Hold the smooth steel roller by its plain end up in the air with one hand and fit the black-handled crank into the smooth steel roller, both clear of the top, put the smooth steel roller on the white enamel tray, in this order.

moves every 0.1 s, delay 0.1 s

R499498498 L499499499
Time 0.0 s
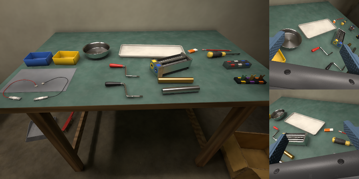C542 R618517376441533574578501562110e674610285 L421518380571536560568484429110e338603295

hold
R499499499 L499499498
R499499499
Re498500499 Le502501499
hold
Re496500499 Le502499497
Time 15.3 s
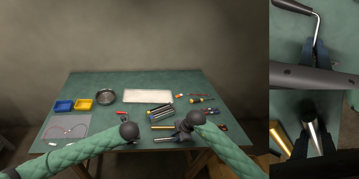C542 R555688350470595506509509401025e643660245 L492689350495594534599500516008e379655286

R498464505510500502500 L501463502504499495500e483466530
R498453510512500504500 L501456505507499492500e484471522
R498448518513500504500 L502452514509498490500e488481512
R497455525512500504500 L504458523510497489500e494491505
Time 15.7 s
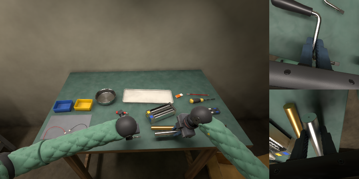C542 R555673353468592521509525404025e645658244 L492673352502591541598490517008e372644295

R496464535510500503500 L504466535510497489500e497493505
R495472542509500503500 L505474542510498489500e499495506
R495477547508500503500 L505479547510498489500e502497506
R495481545507500503500 L505483546510498490500e504499505
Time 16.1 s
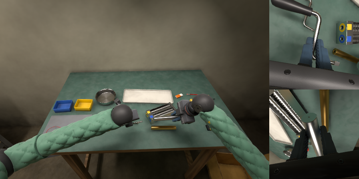C542 R554659369465587533508538408025e643659255 L495660368514583553594472518008e371641297

R496484535505500502500 L503487536508498492500e504499504
R497487525504500502500 L502489525506499494500
R499492511 L501493511
R500495502
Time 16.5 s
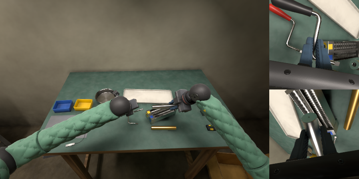C542 R553654383463584539507544411025e639660266 L497656381522576561591461517008e372640298

hold
L499499499
R499498499
hold
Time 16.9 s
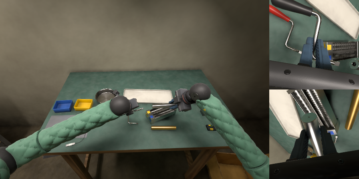C542 R553654383463584539507545411025e639660267 L497656382522576561591461516008e372641298

R498498499
hold
hold
hold
L501497499500500502500
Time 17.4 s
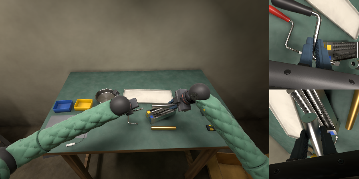C542 R553655383463584539507544411025e639660267 L497656382522576561591461516008e372641298

L503496500500500505500
L505493502500500509500
L507492503499500512500
L509490503499500515500
